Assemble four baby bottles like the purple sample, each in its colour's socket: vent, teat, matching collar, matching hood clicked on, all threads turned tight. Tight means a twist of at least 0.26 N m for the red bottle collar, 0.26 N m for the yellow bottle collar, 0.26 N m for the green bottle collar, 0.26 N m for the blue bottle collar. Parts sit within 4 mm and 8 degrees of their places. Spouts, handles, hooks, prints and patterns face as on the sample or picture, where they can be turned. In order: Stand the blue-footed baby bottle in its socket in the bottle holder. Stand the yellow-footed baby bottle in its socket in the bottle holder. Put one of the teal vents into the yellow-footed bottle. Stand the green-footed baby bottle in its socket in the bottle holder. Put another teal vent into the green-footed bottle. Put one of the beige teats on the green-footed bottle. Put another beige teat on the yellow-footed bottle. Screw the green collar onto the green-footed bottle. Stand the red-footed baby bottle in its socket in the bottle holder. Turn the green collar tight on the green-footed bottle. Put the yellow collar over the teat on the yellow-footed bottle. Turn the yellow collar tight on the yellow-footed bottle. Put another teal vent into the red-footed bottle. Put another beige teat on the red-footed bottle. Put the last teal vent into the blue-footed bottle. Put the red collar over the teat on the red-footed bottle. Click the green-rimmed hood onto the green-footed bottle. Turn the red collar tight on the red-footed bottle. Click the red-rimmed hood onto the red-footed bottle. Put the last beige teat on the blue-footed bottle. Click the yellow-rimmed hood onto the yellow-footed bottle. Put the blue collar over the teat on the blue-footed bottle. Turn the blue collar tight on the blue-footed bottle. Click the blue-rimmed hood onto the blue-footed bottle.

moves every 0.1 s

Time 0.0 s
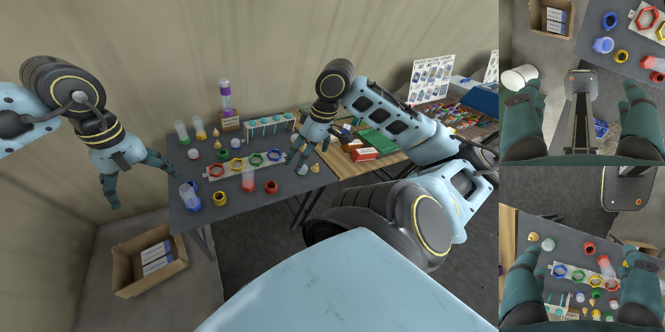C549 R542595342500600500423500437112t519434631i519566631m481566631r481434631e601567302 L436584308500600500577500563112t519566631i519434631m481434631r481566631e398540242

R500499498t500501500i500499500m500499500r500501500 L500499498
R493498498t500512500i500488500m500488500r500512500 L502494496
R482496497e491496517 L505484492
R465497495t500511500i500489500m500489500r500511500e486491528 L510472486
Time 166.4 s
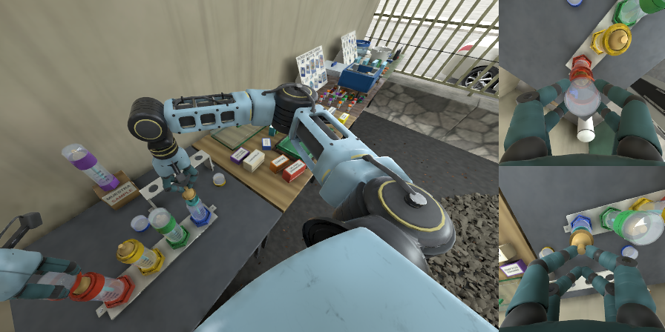C549 R448606323500600501420500440006t518489629i519511629m481505631r481495631e523555339 L402603262500600501600500501031t519524630i519477630m481476630r481526631e381555188

R501518502 L500519500499500500500
R501522501501501501500 L500526500
R501519500 L501527500
R501514500501500501500 L501522500
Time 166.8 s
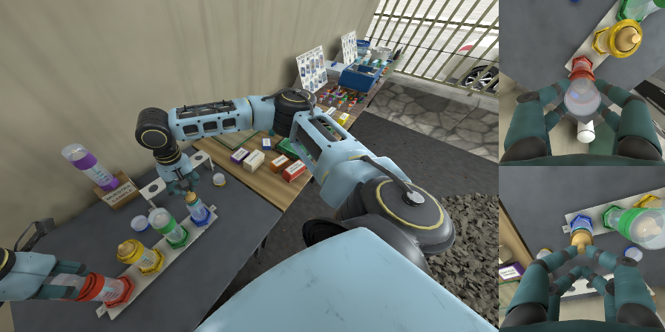C549 R448613323499600501419500441006t518489629i519511629m481505631r481495631e523557339 L401611262500600499600500501031t519524630i519477631m481476630r481526631e381557188

R502509499 L501518499
R502505499 L501514499
L501512499
L501512500
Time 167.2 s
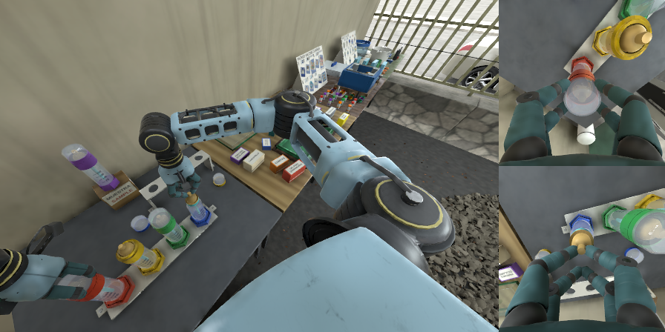C549 R448614323498600502420500441006t518489629i519511629m481505631r481495631e523558339 L401615262500600500600500501032t519524630i519476631m481475630r481526631e381559188

L501514499t499489497i501520494m501519494r501478493
R500500500 Lt500487496i500522492m500522493r500477492
Lt500485495i500525490m500525491r500475491
L501507498
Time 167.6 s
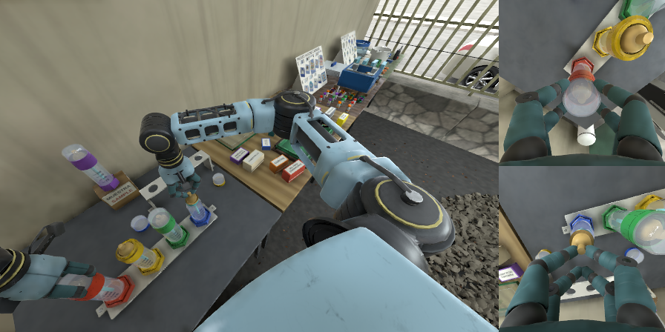C548 R447615324498600502420500441005t518489629i519511629m481505631r481495631e523559340 L400615263499600500600501501031t519523630i519476630m481475630r481525630e380560189

L501502498
L501501498i500525491
L501501498
hold
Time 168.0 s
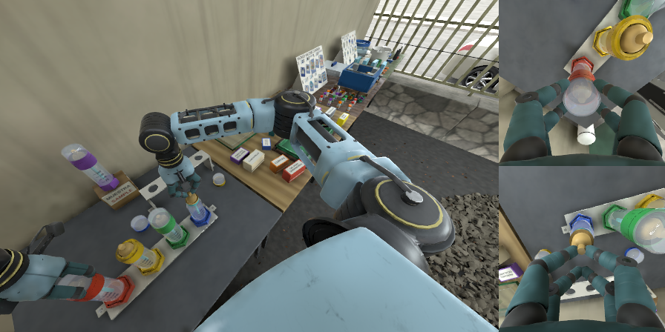C549 R448614324499600501420500441005t518489629i519511629m481505631r481495631e523558339 L401615262500600500600500501031t519523630i519476630m481475630r481525630e381559188

hold
R501500499t500510496i500484492m500481489r500520489 L501503498500501500500t499489497i500519494m500519494r500481494
R500502500t500504499i500494498m500493497r500507497 L501504499500504500500t500496499i500507498m500507498r500493498
Rt500499500i500501500m500501500r500499500 L501505499500510500500t500501500i500499500m500499500r500501500
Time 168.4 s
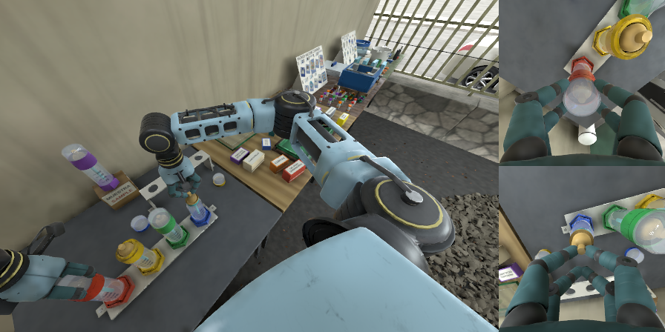C549 R448615324498600502420500441006t518488630i519511629m481505631r481494631e523558339 L401615262500600500600500500032t519524630i519476630m481475630r481526630e381559188

R500500500t500497500i500503500m500503500r500497500 L501505499500517500500t500503500i500497500m500497500r500503500e500498502
R501498499t500495500i500505500m500505500r500495500 L501501499500522500500t500505500i500496500m500495500r500505500
R501493499t500481501i500519501m500521500r500479500 L501493499500524500500t500518500i500484500m500484500r500516500
R501480499t500474501i500527501m500530500r500470500 L501478499500522500500t499520500i500483500m500484500r500515500
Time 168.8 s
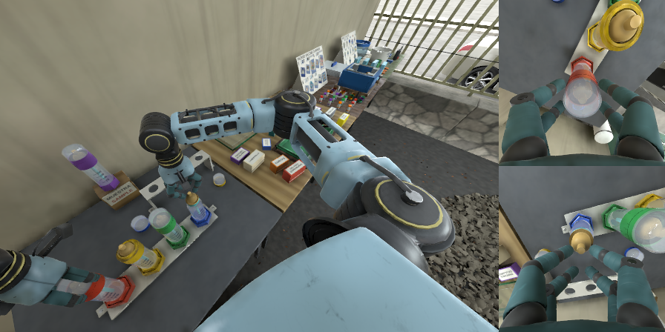C549 R448614323499600501420500441030t518476631i519522631m481517632r481482632e524558339 L401615262500600500597500477054t519535630i519466631m481465631r481536631e382559188

R502468501t500481501i500520501 L501467496500519500500t499512501i500488501m500489501r500510501
R507469513 L497470484500507500500t499503501
R512481526 L492483469500495500500i500499500m500499500
R516502539 L488507456500485500500i500501500
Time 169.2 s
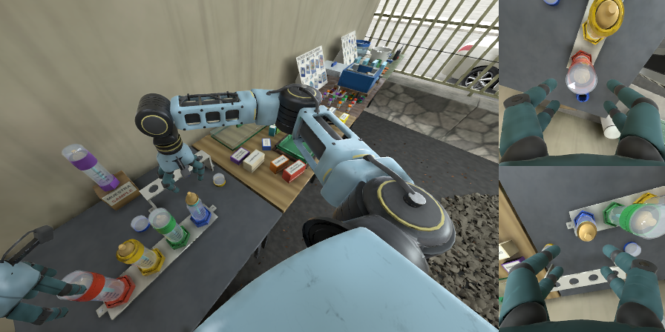C549 R450606328498600501420499441059t518462631i519537631m481538631r481462632e525555340 L400607257500600501595500470069t518543631i519457631m481458631r481542631e382556184

R518521545499500499500i500501500 L486528449499479500500i500501500
R519535547 L486545448499477500500
R519542546e516512502 L486553450499475500500
R519545545e514514501 L487558454500475500500
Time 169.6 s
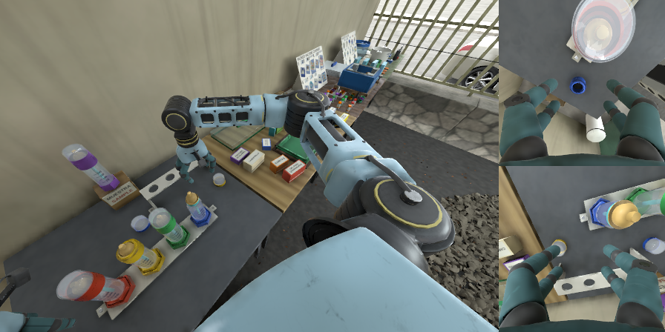C549 R455616343499600500420499441059t518462631i519538631m481538631r481462632e531559341 L395621241500600500600500495068t518542631i519458631m481458631r481542631e388558167

R519547544e512516500 L489560458500475500500
R519548542e509519499 L491559464500476500500
R518549540e503518499 L494554472500477501500
R515547536 L496542481500481501500
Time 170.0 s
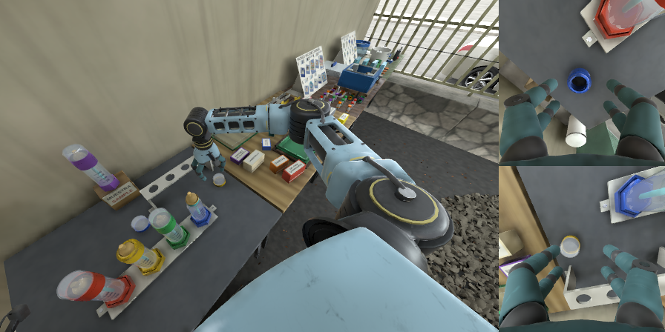C549 R460632357499600500420499441059t518462631i519538631m481538631r481462632e535564341 L392640230500600500598500521068t518542631i519458631m481458631r481542631e393558158

R513543530500500500500 L499530489500486501500
R510534521 L500517495500492500500
R506524513 L501508498500496500500
R503513506501500500500
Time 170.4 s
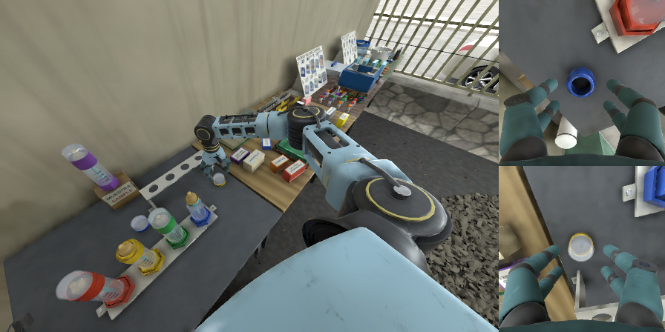C549 R463642363500600499420499441059t518462631i519538631m481538631r481462632e534568340 L391645228500600500595500530068t518542631i519458631m481458631r481542631e393559158

hold
R501502500
hold
hold
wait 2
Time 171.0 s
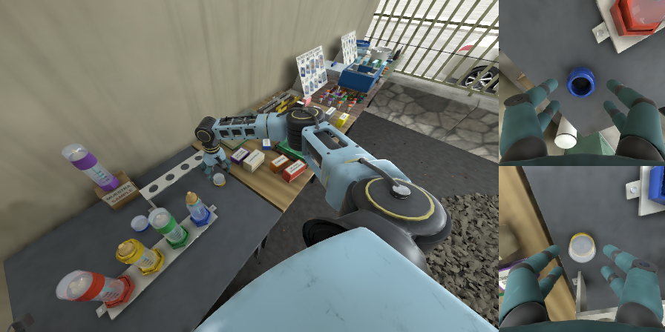C549 R463643364500600500420500441059t518462631i519538631m481538631r481462632e534569340 L391645228500600500595500531068t518542631i519458631m481458631r481542631e393559158

R501511499t500505500i500495500m500495500r500504500
R502523499
R502529499t500505500i500495500m500495500r500504500
R501527499r500503500
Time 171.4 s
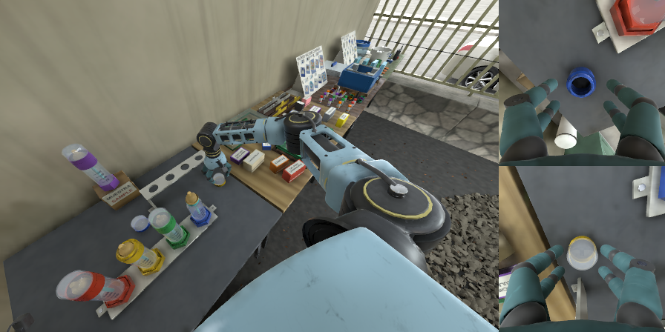C549 R463650364500600500419500441050t518467631i519533631m481534631r481465632e533572339 L391645228500600500595500531068t518542631i519458631m481458631r481542631e393559158

R501520500t500508499i500488498m500488498r500512498
R501514499t500501500i500499500m500499500r500502500
Rt500499500m500501500
R501503499
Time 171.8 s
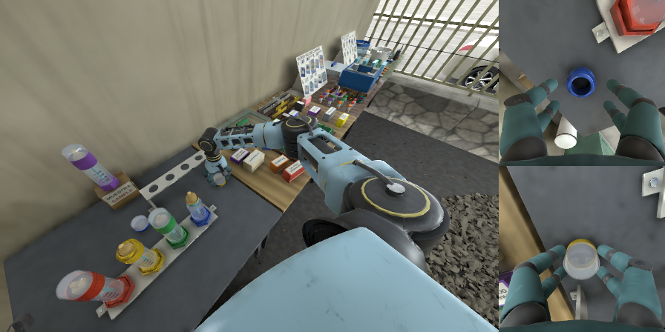C549 R463654364500600500420500441045t518469631i519531631m481531631r481469631e531574338 L391645228500600500595500531068t518542631i519458631m481458631r481542631e393559158

Rr500498500
hold
hold
Rt500511500i500488500m500488500r500512500
Rt500504499i500493499m500493499r500507499
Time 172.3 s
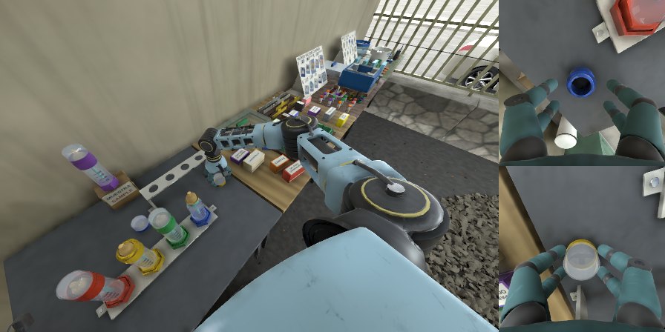C549 R463654364500600500420500441043t518470631i519530631m481530631r481470631e531574338 L391645228500600500595500531068t518542631i519458631m481458631r481542631e393559158

Rt500504500i500496500m500496500r500504500
Rt500504499i500494498m500494498r500507498
Rt500512497i500484495m500484495r500518495
Rt500517494i500475491m500474491r500527490
R501498500t500517495i500474491m500474491r500527490
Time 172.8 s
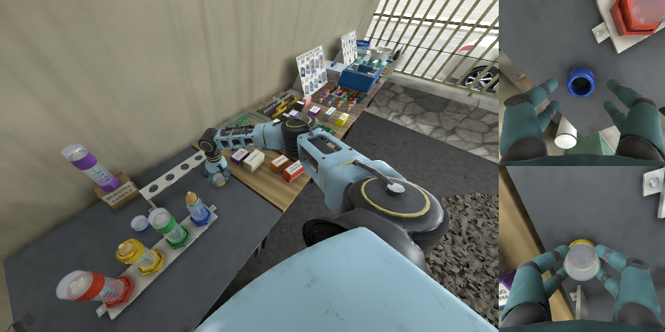C549 R463654364500600500420500441033t519476630i519525630m481525630r481475631e531574338 L391645228500600500595500531068t518542631i519458631m481458631r481542631e393559158

R501495500i500474491m500474491
R501486499
R500475499
R499460496e506481505
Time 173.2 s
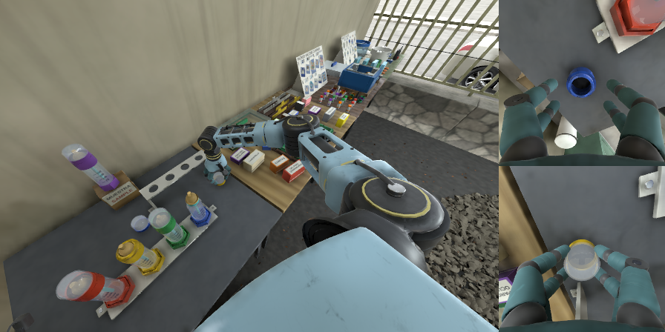C549 R463651364500600500420500441031t519477630i519524630m481524630r481475631e532573339 L391645228500600500595500531068t518542631i519458631m481458631r481542631e393559158

R497445493
R494436487
R490432480
R486434472
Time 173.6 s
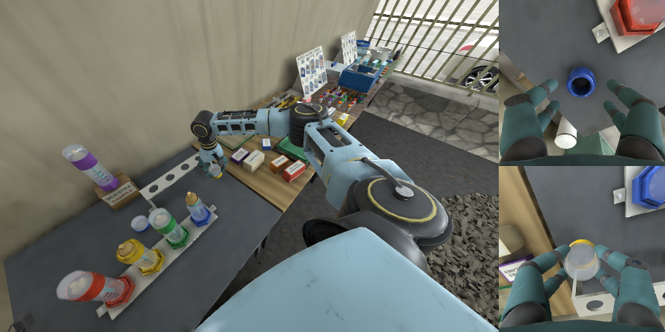C549 R461633360499600500420500441031t519477630i519525630m481524630r481475631e535565341 L391646228500600500595500531068t518542631i519458631m481458631r481542631e393559158

R482438465
R478444458e484477500
R475450451
R472456446
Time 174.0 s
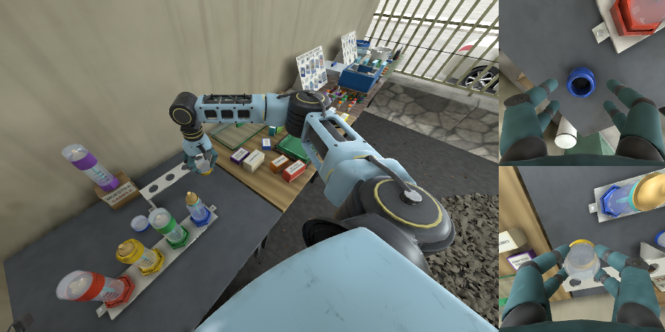C549 R456616350500600501420500441031t519477630i519525630m481524630r481475631e531558341 L391645228500600500595500531068t518542631i519458631m481458631r481542631e393559158

R470462442
R468469440
R467474438
R467480437e457489485
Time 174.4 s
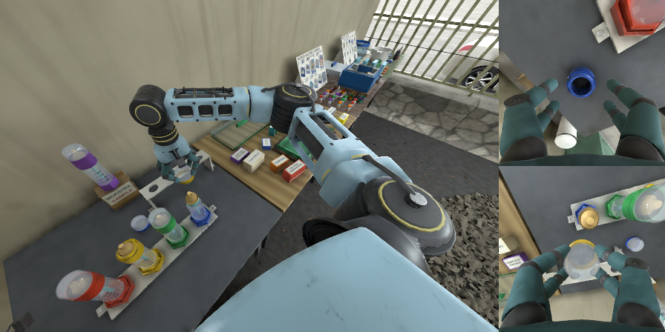C549 R446604333500600501420500441031t519477630i519525630m481524630r481475631e521554339 L391645228500600500595500531068t518542631i519458631m481458631r481542631e393559158

R467484436e456490482
R467488435e454491478
R466492435e453494474
R466495435e453496470
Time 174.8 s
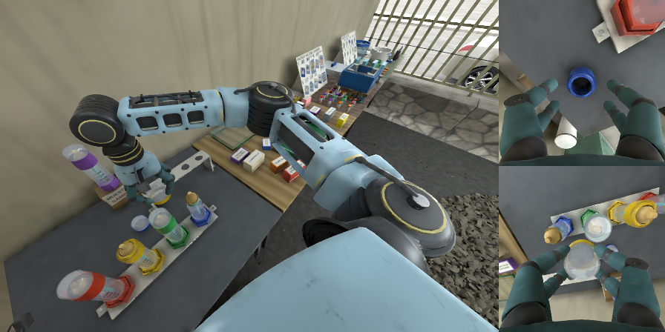C549 R434599310501600501419501441031t519477630i519525630m481524630r481475631e506551332 L391646228500600500595500531068t518542631i519458631m481458631r481542631e393559158

R466499435e454497466
R468503437
R471507443
R477509454
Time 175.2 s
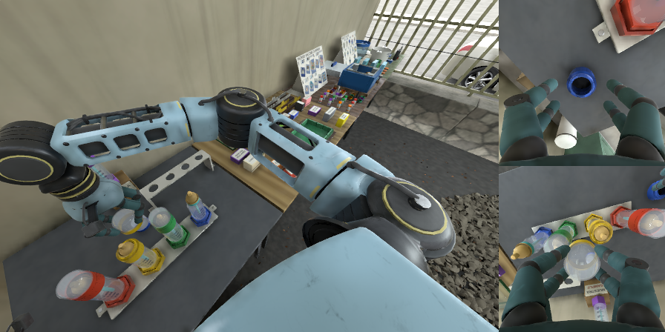C548 R423599290501600500419501441031t519477630i519525630m481524630r481475631e492550321 L392645228500600500595500531068t518542631i519458631m481458631r481542631e394559158

R484510468
R491509481
hold
hold
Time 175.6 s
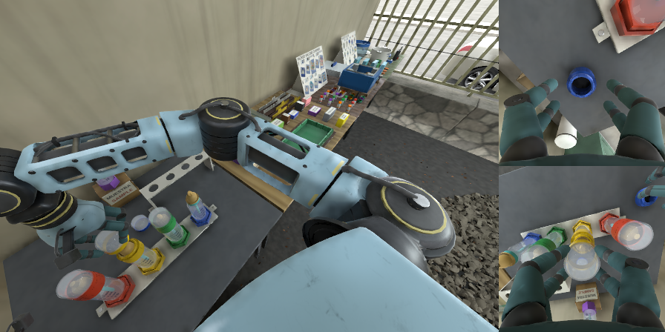C548 R418602282500600500420500441031t519477630i519525630m481524630r481475631e487551315 L392645228500600500595500531068t518542631i519458631m481458631r481542631e394559159

hold
hold
R502509500 L500511500t500494500i500505500m500505500r500495500
R502519500 L500523501t500490500r500490500
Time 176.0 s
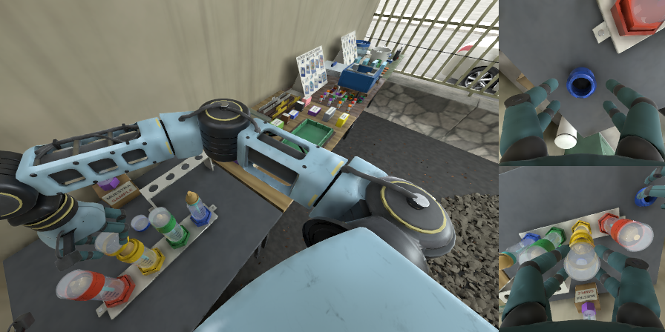C548 R418603281500600500420500441031t519477630i519525630m481524630r481475631e487552315 L391645228500600500595500531066t518541631i519459631m481458631r481542631e393559159

R502526500 L500529501t500495500i500505500m500506500
R502527500 L501527501t500495500i500505500m500505500r500495500
R502523500 L501519500i500505500m500505500r500497500
R502518499 L502513500i500503500m500503500r500497499
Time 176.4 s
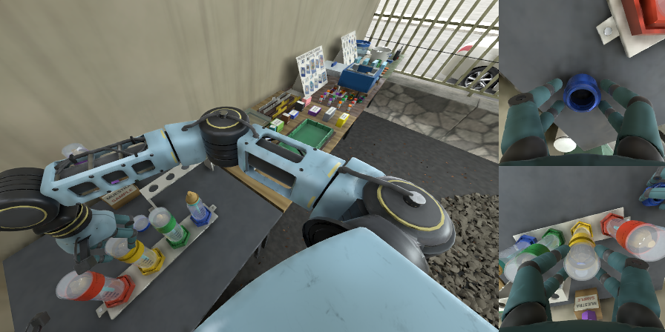C549 R418612281500600500420500441032t519477630i519525630m481524631r481475631e487556316 L391655229500600500595500531051t518533631i519465631m481465631r481533631e392561162

R502514499 Lt500492499i500511499m500512499r500487498
R502512500 L501503500t500497499i500505499m500504499r500495499
R502512500 Lt500501500i500501500m500500501r500502500
R502514500 Li500497501m500496501r500506501
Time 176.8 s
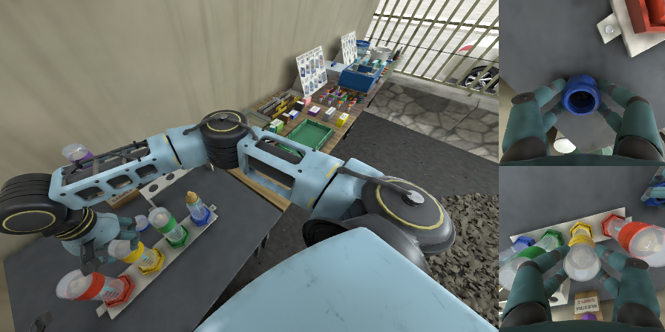C548 R418614282499600500420500441032t519477630i519525630m481524631r481475631e486558316 L391656229500600500595500531044t518530631i519470631m481469631r481529631e390562163

Li500497501m500497501
Li500498500m500499500
R501507500 Lr500501500
R501502500
R501501500
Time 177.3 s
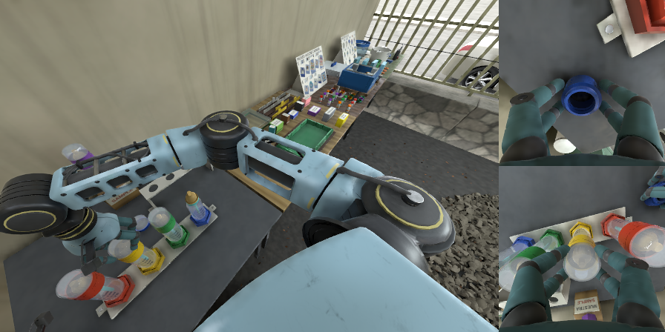C548 R418615282499600500420500441032t519477630i519525630m481524631r481475630e486558316 L391656229500600500595500531048t518532631i519468631m481468631r481533631e390562164

hold
hold
hold
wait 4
R502503500500502500500t500508498i500487497m500487497r500513497 Lt500489500i500511500m500511500r500489500
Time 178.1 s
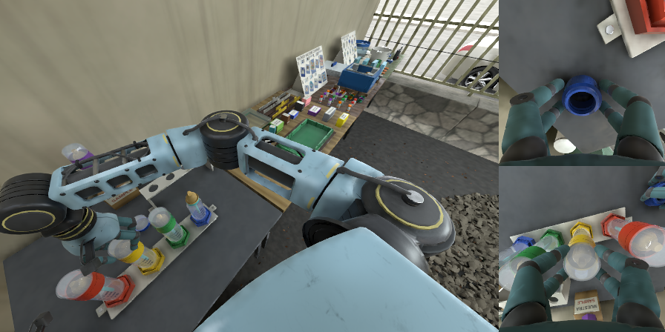C548 R418614281500600500420500441032t519477630i519525630m481524631r481475631e487558316 L391656229500600500595500531048t518532631i519468631m481468631r481532631e391562163

R502504500500505500500t500501500i500501500m500499500r500501500e499500499 Lt500496499i500507499m500507499r500493499
R502506500500511500500t500498500i500502500m500502500r500498500e499500499 L502499501t500497500i500504500m500504500r500496500
R501506500500517500500t500496500i500504500m500504500r500496500e498500498 Lt500496499i500506499m500507499r500494499
R501502500500522500500t500489500i500510500m500510500r500490500e499499499 L501496500t500488497i500516496m500516495r500483495
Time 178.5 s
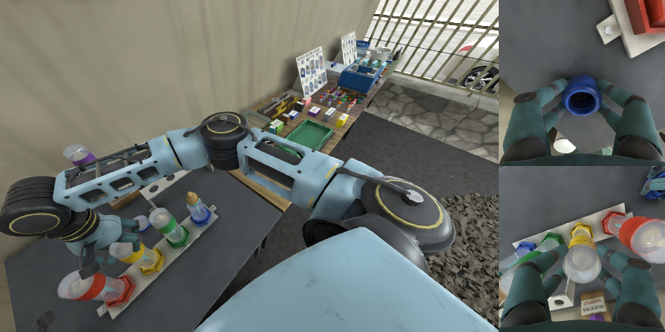C548 R418617281500600500413500451039t519473630i519528631m481528631r481471631e487558316 L391657229500600500595500531038t518527631i519473631m481473631r481528631e391562164

R501492500499524500500t499482500i500518500m500517500r500482500 L501491500500499500500t500482495i500525492m500526491r500474491
R502476500499522500500t499486500i500513500m500513500r500487500 L501480500500495500500t500482494i500526490m500527490r500473490
R505465501500520500500t499493500i500507500r500493500 L502468501500489500500t500483495r500474491
R519463509500514500500m500502500 L504453502500480500500t500484495
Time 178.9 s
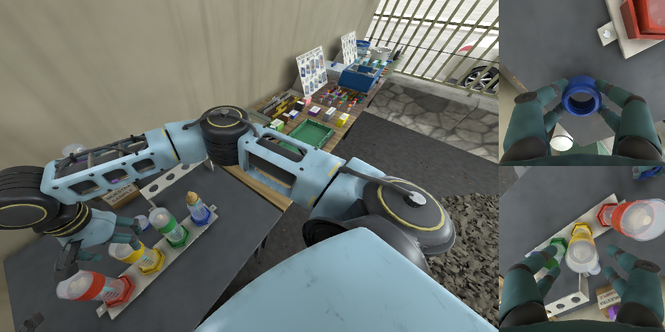C549 R418611281500600500404500471067t519458631i519542631m481541631r481458631e487556316 L391651229500600500594500535035t519525630i519474631m481474631r481526631e392561161

R535468519 L505441505500472500500
R550476528 L508434509500465500500
R559481533e548493541 L511431514499460500500
R563485535e555494540 L515432520499457500500
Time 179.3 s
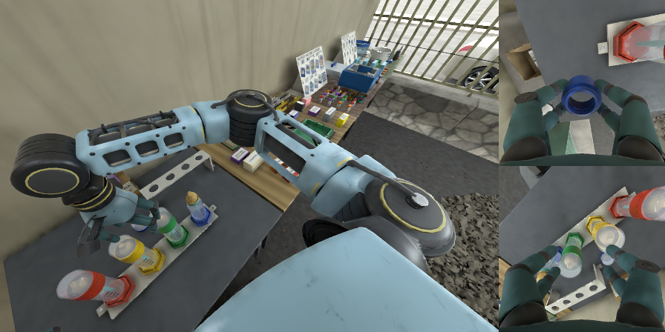C548 R433601290499600500403499478067t518458631i519542631m481542631r481458631e498553327 L393630232500600501573500569035t519525630i519474631m481474631r481526631e394557157

R564487535e559494536 L517434524499456500500
R564489536 L520437529500456500500
R565491536 L524441534500456500500
R565492536 L528446540500456500500
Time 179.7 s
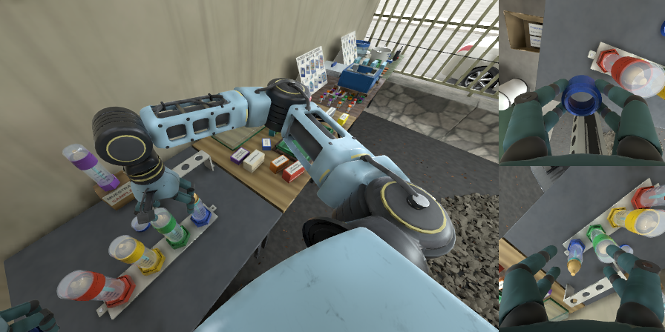C548 R453598301499600500403499478067t518458631i519542631m481542631r481458631e517551337 L399610241500600501533500594035t519525630i519474631m481474631r481526631e390556164

R566492536 L531450544499456500500
R566493536 L533456548499456500500
R566493536 L536461551500456500500
R566495536e576500497 L538467554500455500500e489477576
